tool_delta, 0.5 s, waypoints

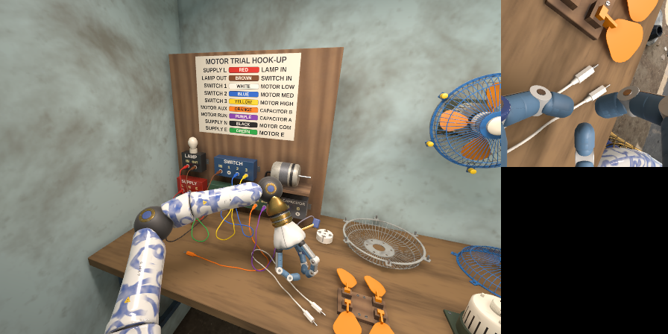R 155 474 470, 38 82 -43, -38 -29 -88, 21, tips 0 -19 133, 16 9 132, -16 9 132. Base. Camera 547, 1 33 94, 100 -2 0

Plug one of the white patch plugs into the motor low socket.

R497503523497497505499t500501500i500500500m500500500 B500500500
